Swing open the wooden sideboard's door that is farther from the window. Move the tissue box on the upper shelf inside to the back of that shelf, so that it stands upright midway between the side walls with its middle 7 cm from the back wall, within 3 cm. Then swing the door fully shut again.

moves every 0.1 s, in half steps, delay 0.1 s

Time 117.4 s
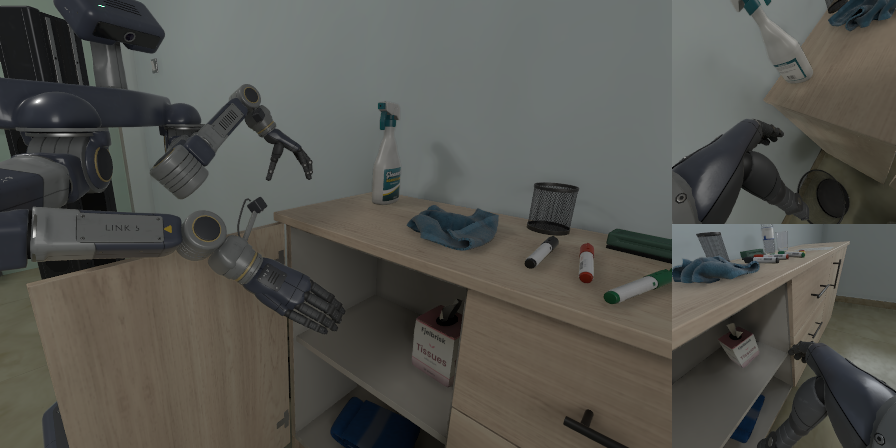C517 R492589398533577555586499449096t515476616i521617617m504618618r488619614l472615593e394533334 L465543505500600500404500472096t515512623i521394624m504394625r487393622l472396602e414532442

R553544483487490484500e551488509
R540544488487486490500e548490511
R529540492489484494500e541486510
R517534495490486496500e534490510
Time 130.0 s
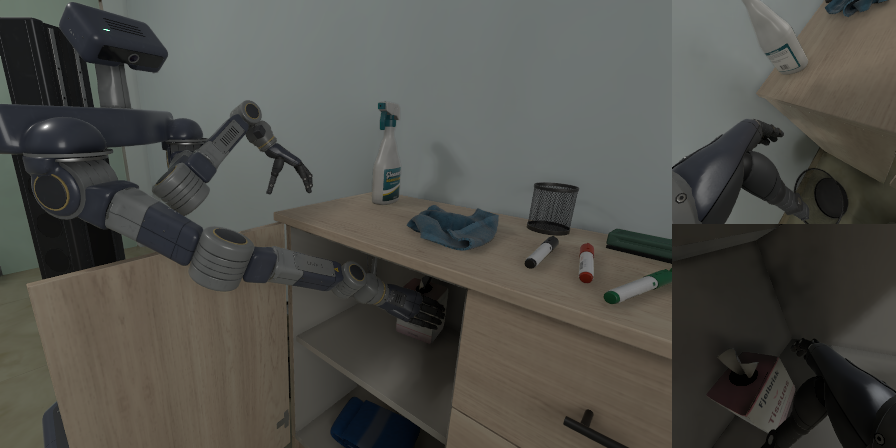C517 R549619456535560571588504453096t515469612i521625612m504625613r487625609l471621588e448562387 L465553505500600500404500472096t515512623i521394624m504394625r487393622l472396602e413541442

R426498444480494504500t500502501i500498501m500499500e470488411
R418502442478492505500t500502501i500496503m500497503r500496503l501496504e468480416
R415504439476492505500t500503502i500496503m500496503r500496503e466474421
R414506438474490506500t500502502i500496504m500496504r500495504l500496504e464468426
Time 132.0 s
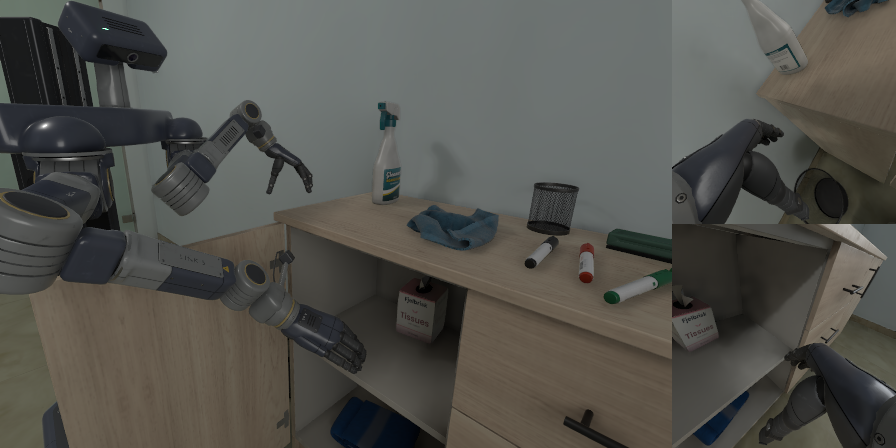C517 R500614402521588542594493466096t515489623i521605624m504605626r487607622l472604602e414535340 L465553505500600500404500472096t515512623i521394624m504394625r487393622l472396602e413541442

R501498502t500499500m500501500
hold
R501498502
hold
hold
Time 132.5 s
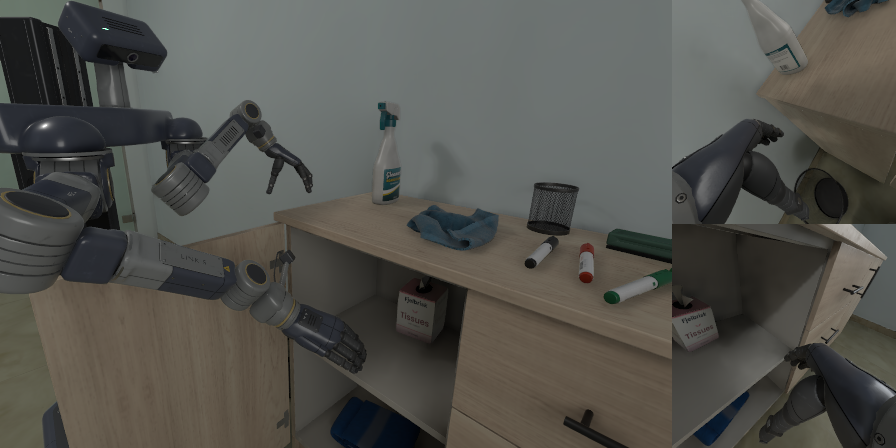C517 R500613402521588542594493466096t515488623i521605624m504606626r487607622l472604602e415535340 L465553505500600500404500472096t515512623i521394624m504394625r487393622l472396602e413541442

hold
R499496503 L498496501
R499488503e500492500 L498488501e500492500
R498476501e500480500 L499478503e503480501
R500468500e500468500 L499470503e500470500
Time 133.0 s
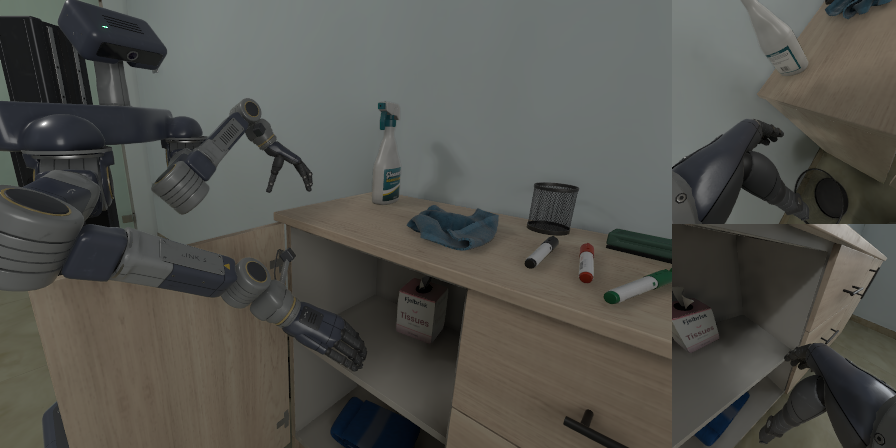C517 R500611402521588542594493466096t515488623i521605624m504606626r487607622l472604602e415533340 L465550505500600500404500472096t515512623i521394624m504394625r487393622l472396602e413539442

R498460501e503460501 L499462503e500460500
R498450501e503452501 L498452501e503456501
R498446501e500448500 L496446501e504452500
R499456503e503460501 L499458503e503460501
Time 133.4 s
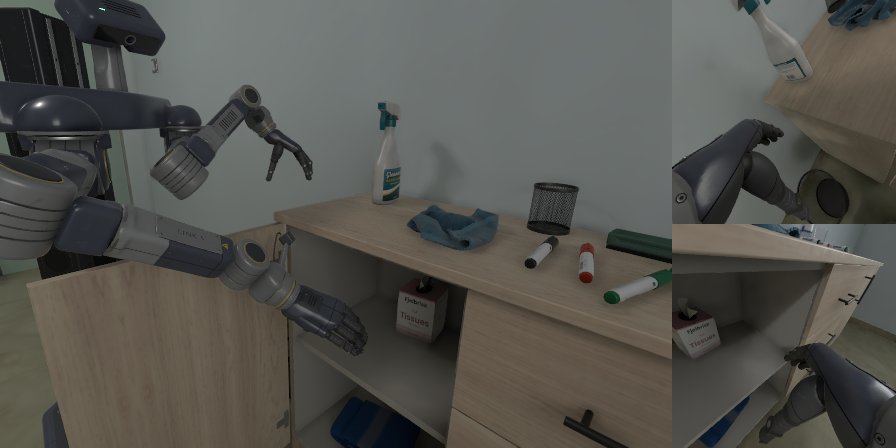C517 R500601402521588542594493466096t515488623i521605624m504606626r487607622l472604602e415523340 L465540505500600500404500472096t515512623i521394624m504394625r487393622l472396602e414529442

R499460503e503462501 L499462503e500462500
R499462503e503462501 L499462503e500462500
R498462501e503464501 L498462501e500464500
R498464501e500466500 L498464501e500466500
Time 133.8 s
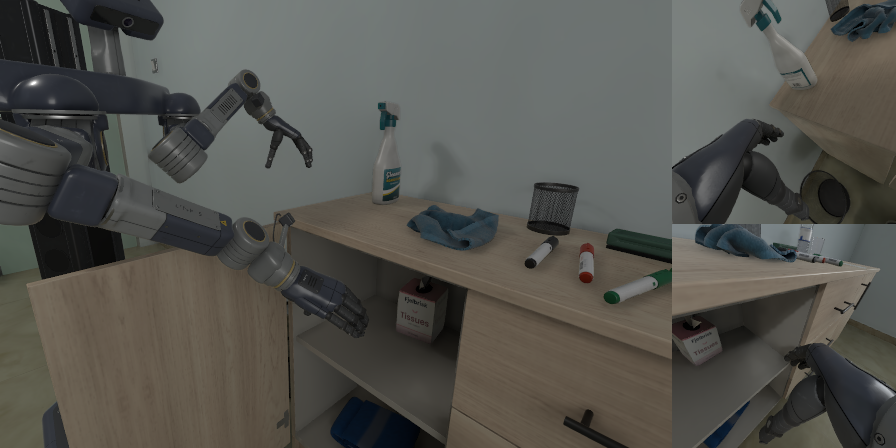C517 R500593402521588542594493466096t515488623i521605624m504606626r487607622l472604602e415514340 L465532505500600500404500472096t515512623i521394624m504394625r487393622l472396602e414521442

R498468501e500472500 L499470503e500472500
R499462503e503464501 L497464503e501466502
R499456503e503456501 L497456503e500458500
R499454503e503456501 L499454503e500456500
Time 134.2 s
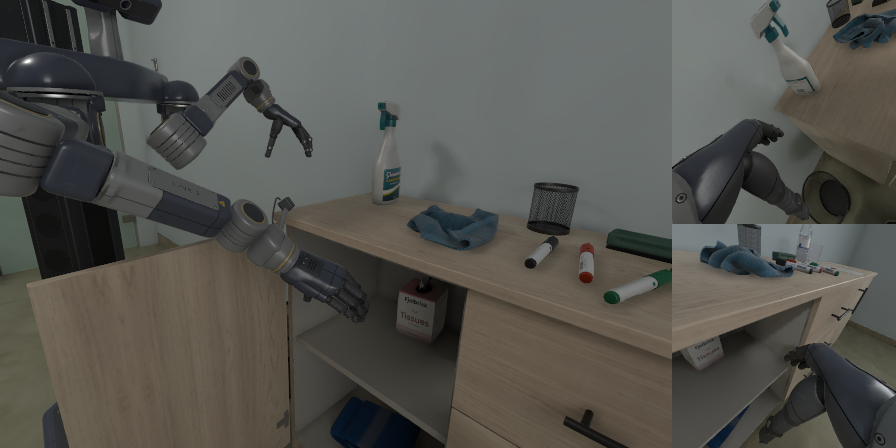C517 R500584402521588542594493466096t515488623i521605624m504606626r487607622l472604602e415506340 L465524505500600500404500472096t515512623i521394624m504394625r487393622l472396602e414513442

R498456501e500458500 L498456501e500458500
R498460501e500462500 L498462501e497462499
R498458501e503458501 L499458503e500460500
R499454503e503456501 L499454503e503456501
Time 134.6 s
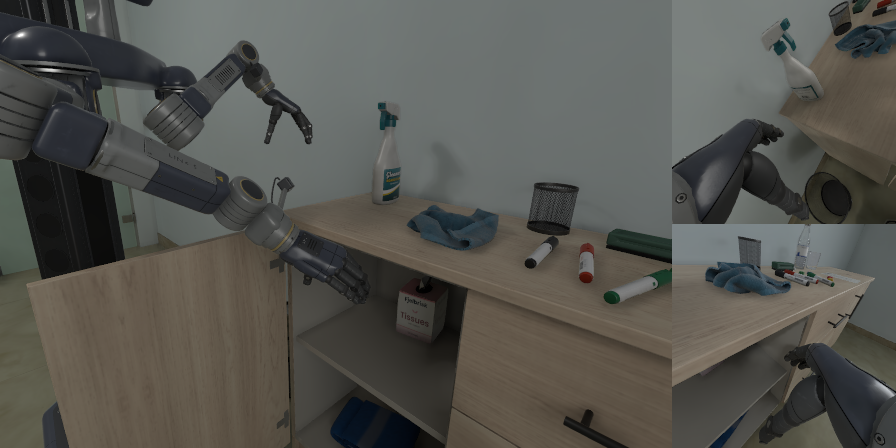C517 R500575402521588542594493466096t515488623i521605624m504606626r487607622l472604602e415497340 L465515505500600500404500472096t515512623i521394624m504394625r487393622l472396602e414504442

R499454503e503456501 L497456503e500458500
R499456503e503458501 L496458501e497458499
R498458501e501460502 L498458501e500460500
R498460501e500462500 L499462503e503464501
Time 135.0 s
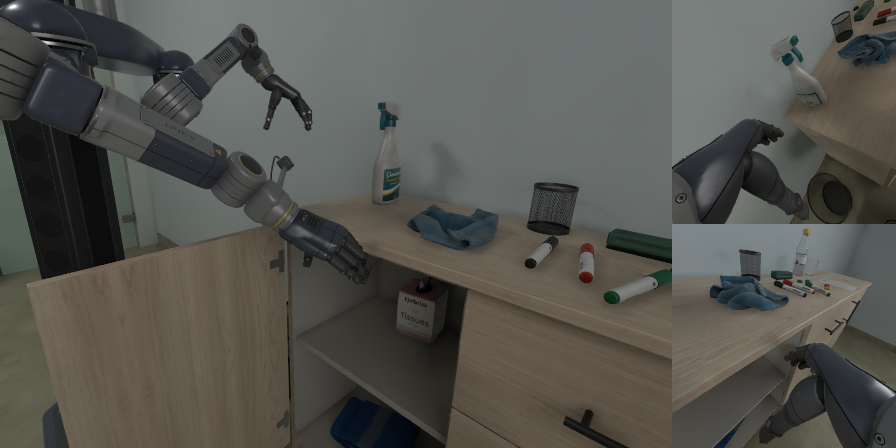C517 R500566402521588542594493466096t515488623i521605624m504606626r487607622l472604602e415488340 L465505505500600500404500472096t515512623i521394624m504394625r487393622l472396602e414494442

R498464501e501464502 L499466503e500466500
R499470503e503472501 L497470503e498470501
R499478503e503480501 L497478503e498476501
Re503490501 Le498488501
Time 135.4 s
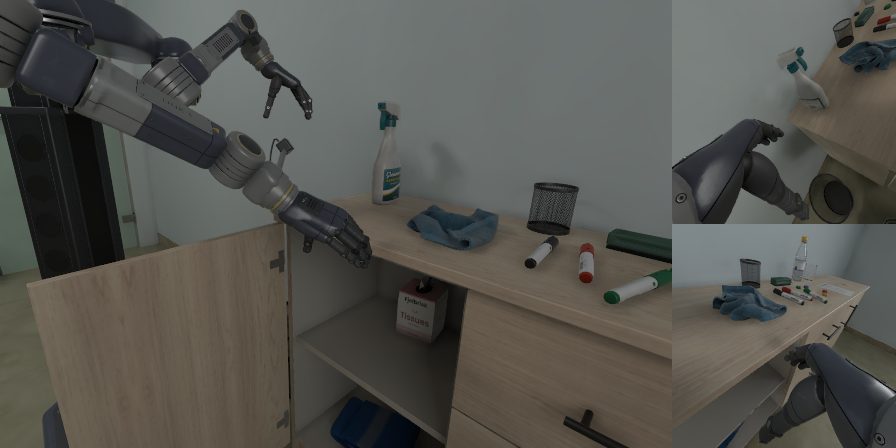C517 R500559402521588542594493466096t515488623i521605624m504606626r487607622l472604602e415481340 L465499505500600500404500472096t515512623i521394624m504394625r487393622l472396602e414487442

R498496501
hold
R498496501499500498500
hold
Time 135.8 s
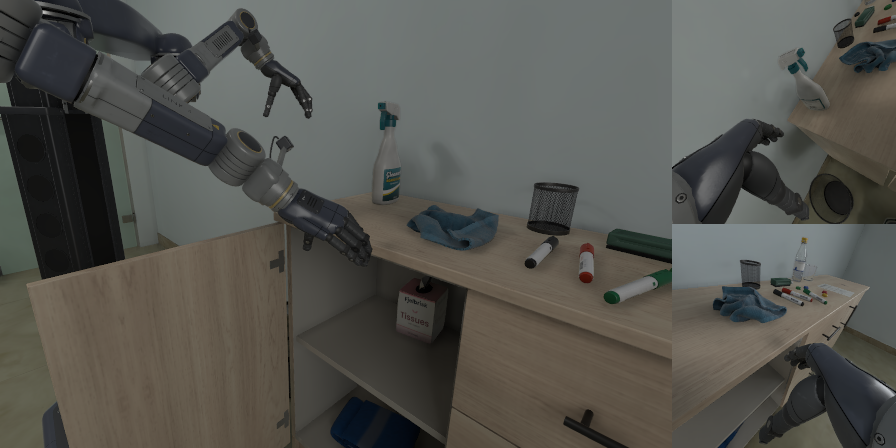C517 R500559402522588542594493466096t515488623i521605624m504606626r487607622l472604602e415481340 L465499505500600500404500472096t515512623i521394624m504394625r487393622l472396602e413487442

hold
R490496508498498501500 L498498501
R478496515496496501500
R458494525494494502500
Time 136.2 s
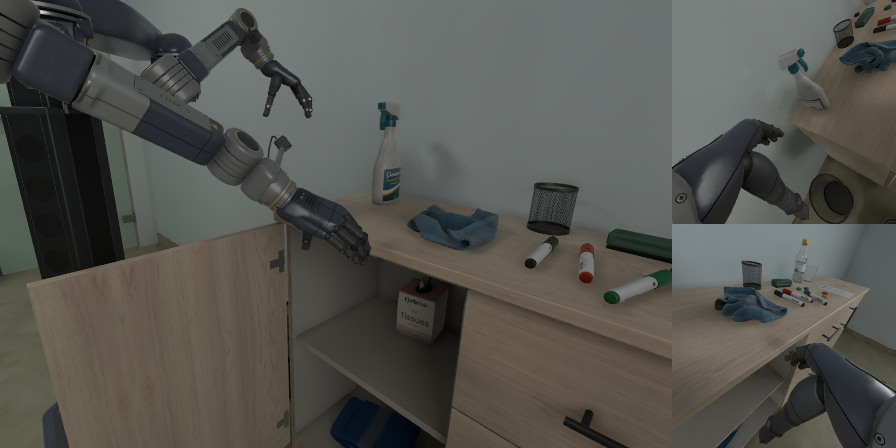C517 R498559403521589541594493468096t515488623i521605624m504606626r487607622l472604602e414481340 L465499505500600500404500472096t515512623i521394624m504394625r487393622l472396602e413487442

R441490535494490502500
R425488543493488503500e489486494
R413488550491486504500e495482498
R408488555490484506500
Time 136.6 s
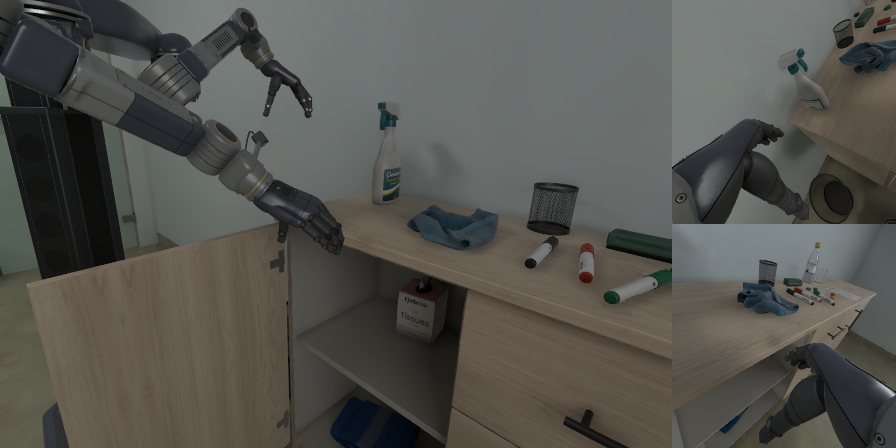C517 R483557412516591538597493476096t515488623i521605624m504606626r487607622l472604602e411479338 L465499505500600500404500472096t515512623i521394624m504394625r487393622l472396602e413487442

R407488557490484506500
R407490557489484504500e516500508
R407492559489486504500
R411496564491486506500
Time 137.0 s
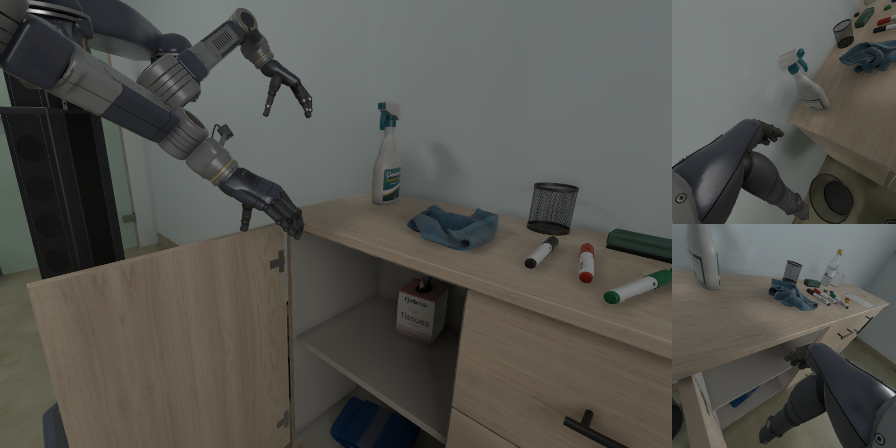C517 R462555424508595531599495488096t515488623i521605624m504606626r487607622l472604602e414480340 L465499505500600500404500472096t515512623i521394624m504394625r487393622l472396602e413487442

R417502568491486506500e557540535
R436524556493490503500e558550537
R460548535494494502500
R484558515
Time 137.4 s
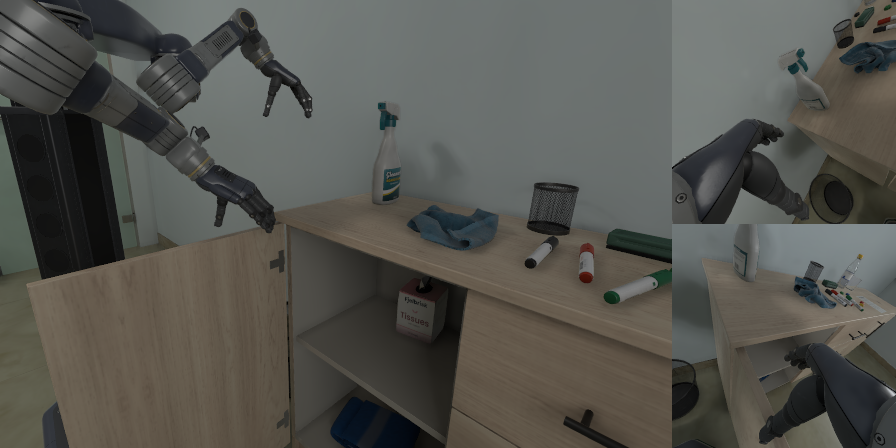C517 R448560435504596527600497495096t515488623i521605624m504606626r487607622l472604602e424491347 L465499505500600500404500472096t515512623i521394624m504394625r487393622l472396602e413487442

R502552499
R515532483
R523510471499502496500e482480481
R531496455497506488500e471474477
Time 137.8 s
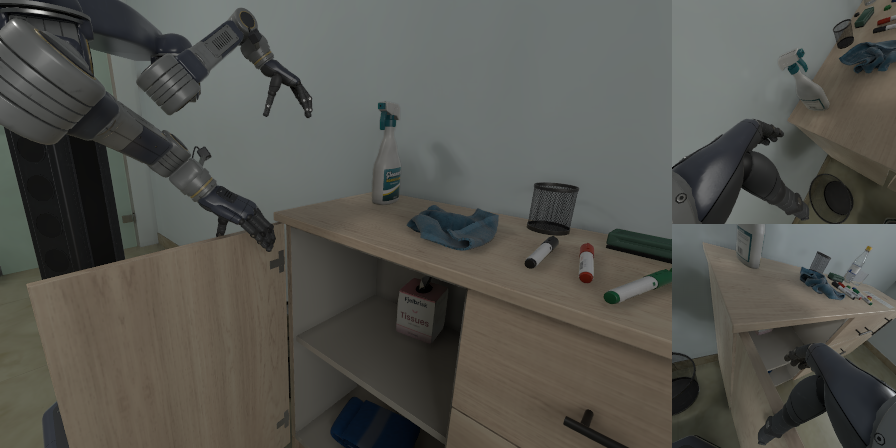C517 R450568432504596527600497495096t520485622i521605624m504606626r487607622l472604602e422494346 L465499505500600500404500472096t515512623i521394624m504394625r487393622l472396602e413487442

R543492440495510483500t494504501e458478470
R550492432494512479500t492506502e457484474
R557492432493514477500t491508503e461490477
R561490439493514477500t490509503e470496484
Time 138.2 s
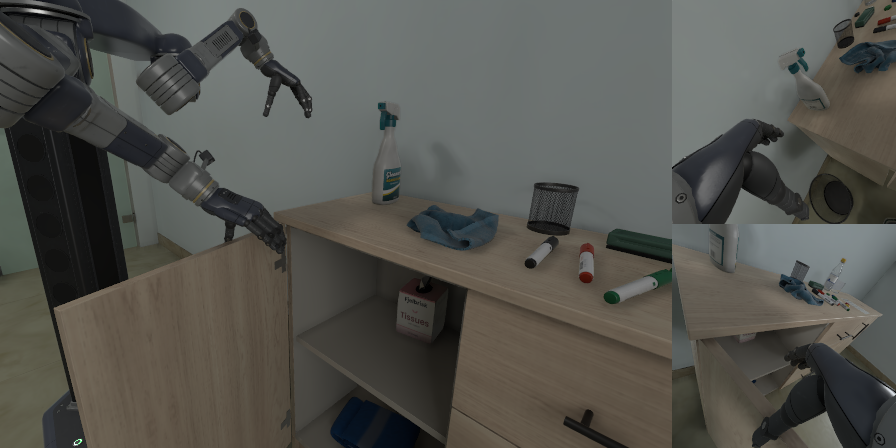C517 R461566420519596522598483487096t520486622i521605624m504606626r487607622l472604602e414491341 L465499505500600500404500472096t515512623i521394624m504394625r487393622l472396602e413487442

R564490450495512476500t490507502e479504491
R563490464495512478500t493505501e490512497
R562488473494512479500t500499500e501518504
R563488481494510481500t504496500e510520509
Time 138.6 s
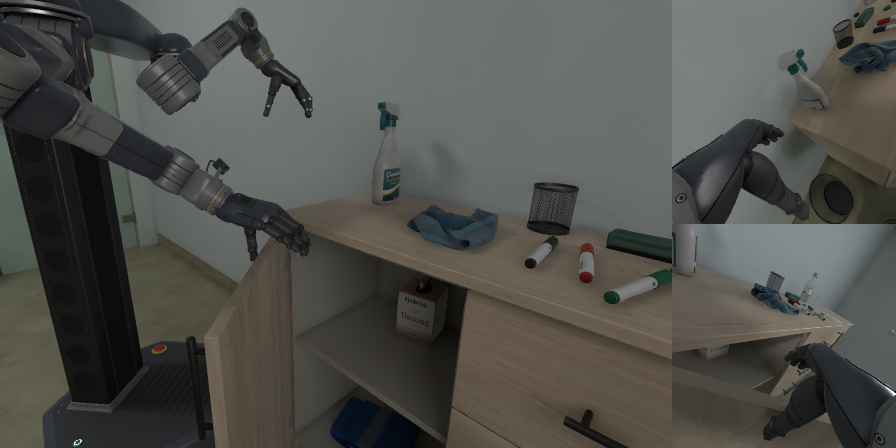C517 R476564410536592516592467479096t510492624i521605624m504606626r487607622l472604602e412493340 L465499505500600500404500472096t515512623i521394624m504394625r487393622l472396602e413487442

R562490488497510482500e517524515
R562492492497510482500e520528518
R558492498495510483500t501499500e523530521
R553492504496510484500e527530524
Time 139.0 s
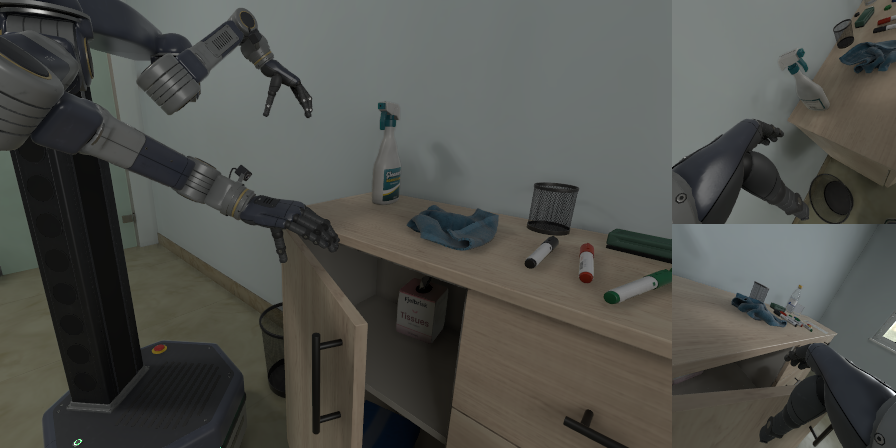C517 R490562408549587510585455473096t515489623i521605624m504606626r487607622l472604602e416498343 L465499505500600500404500472096t515512623i521394624m504394625r487393622l472396602e413487442

R551494508497508486500e529524525
R548494511497508486500
R544494512497508486500
R538496515497508488500
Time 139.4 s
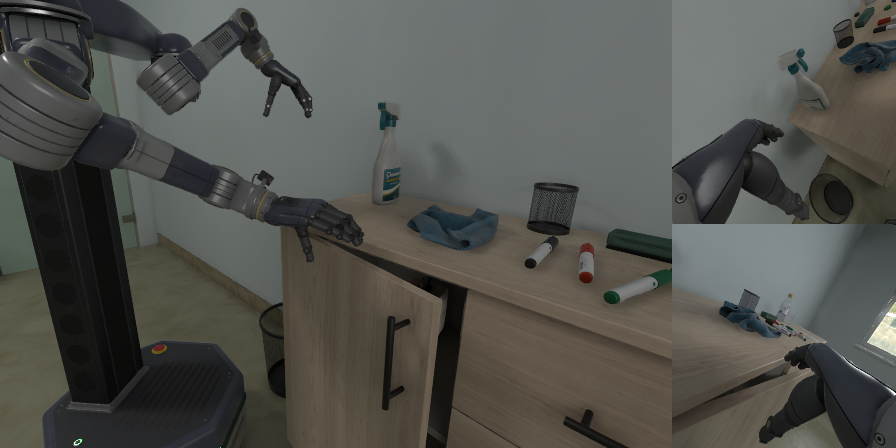C517 R501561409558582505579446469096t515489623i521605624m504606626r487607622l472604602e422504349 L465499505500600500404500472096t515512623i521394624m504394625r487393622l472396602e413487442

R535494516498506490500
R530494516499504492500e526512526
R528496515499504492500e525508524
R523496514497504493500
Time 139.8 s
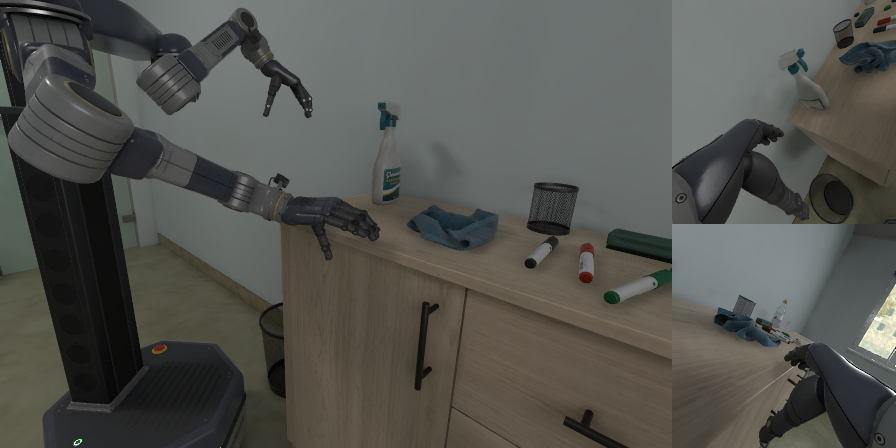C517 R509560412563578502574441467096t515489623i521605624m504606626r487607622l472604602e427507354 L465499505500600500404500472096t515512623i521394624m504394625r487393622l472396602e413487442

R519496514498504494500
R514496514498504494500
R511498511
R510498509
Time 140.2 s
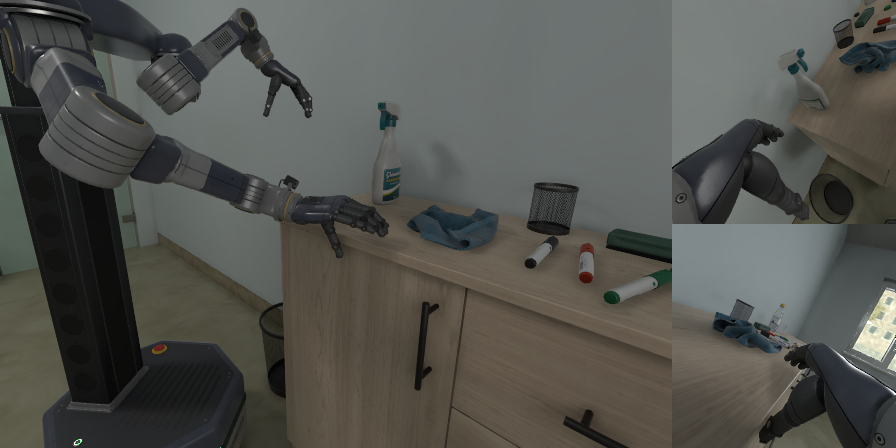C517 R513560415566575499571438466096t515488623i521605624m504606626r487607622l472604602e430510358 L465499505500600500404500472096t515512623i521394624m504394625r487393622l472396602e413487442

R507498508501500497500
R498496501
R488494492t504502501
R474488483t504502501
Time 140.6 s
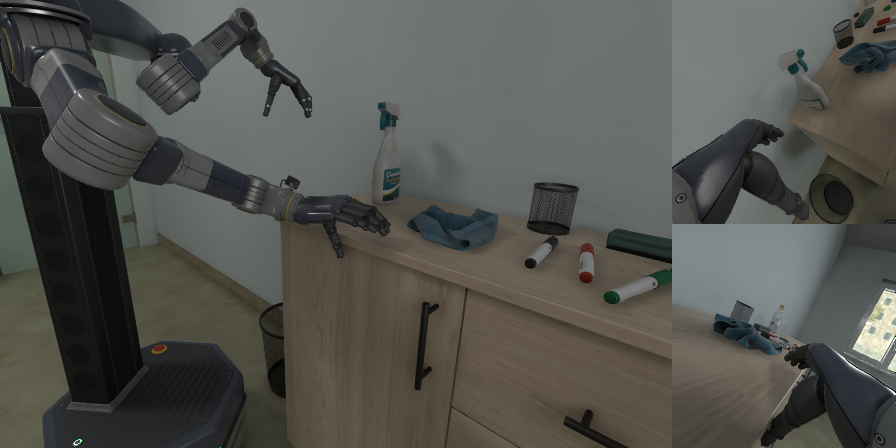C517 R512559414566575499570437466096t514488623i521605624m504606626r487607622l472604602e429510358 L465499505500600500404500472096t515512623i521394624m504394625r487393622l472396602e413487442

R459484473e475484469
R455482469t500499500e471480466
R455484469e467484466
R464488474e472486473
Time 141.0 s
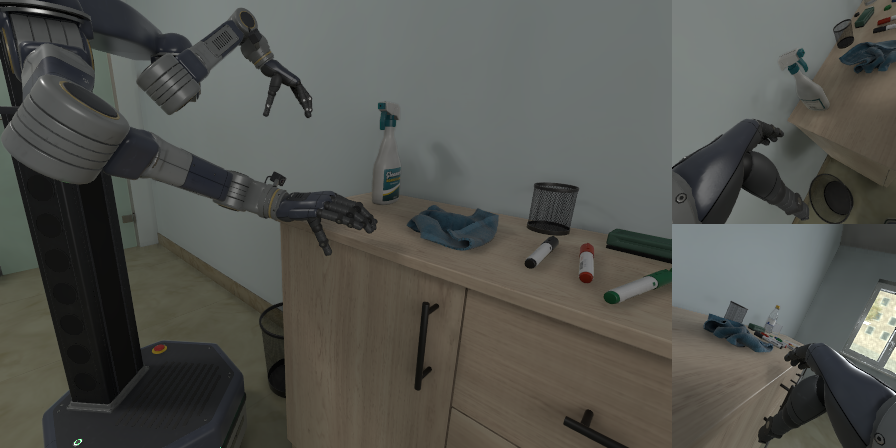C517 R503556408567575499570437466096t516488623i521605624m504606626r487607622l472604602e423506350 L465499505500600500404500472096t515512623i521394624m504394625r487393622l472396602e413487442

R473490481
R485494491
R495496498
hold
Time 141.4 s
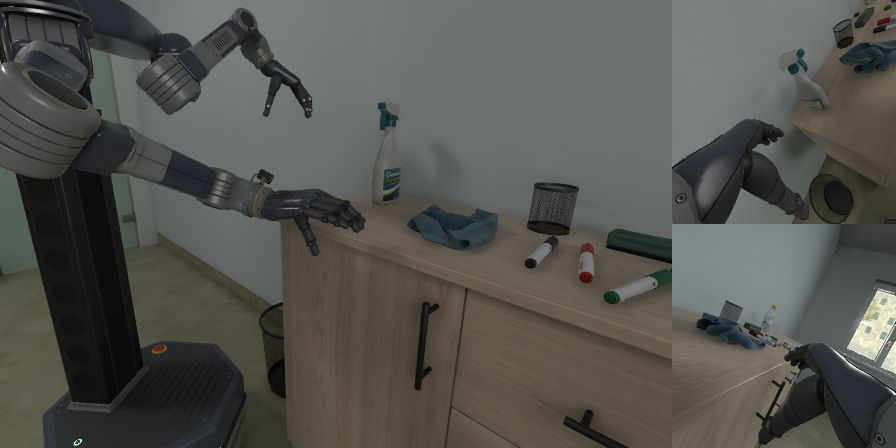C517 R500555405566575499570437466096t515488623i521605624m504606626r487607622l472604602e419505348 L465499505500600500404500472096t515512623i521394624m504394625r487393622l472396602e413487442

hold
hold
hold
hold
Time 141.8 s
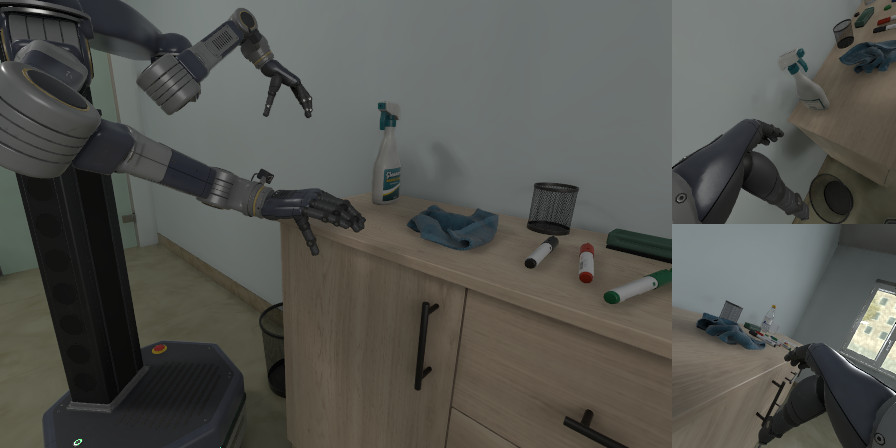C517 R500555405566575499570437466096t515488623i521605624m504606626r487607622l472604602e419505348 L465499505500600500404500472096t515512623i521394624m504394625r487393622l472396602e413487442

hold
hold
hold
hold
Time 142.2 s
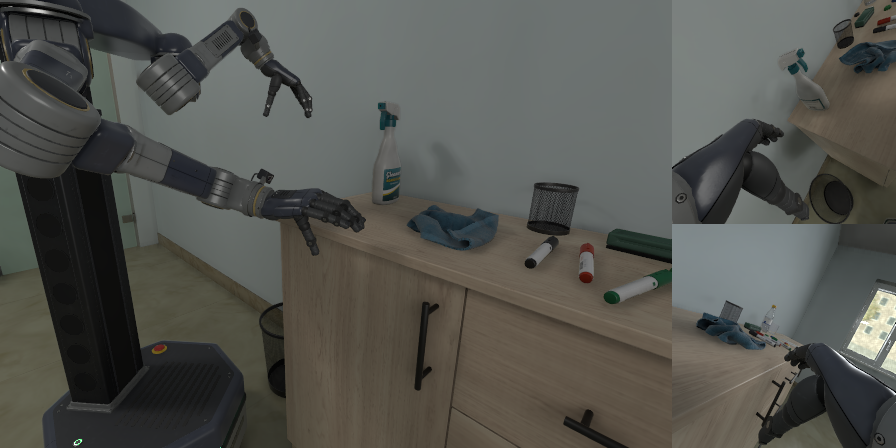C517 R500555405566575499570437466096t515488623i521605624m504606626r487607622l472604602e419505348 L465499505500600500404500472096t515512623i521394624m504394625r487393622l472396602e413487442

done
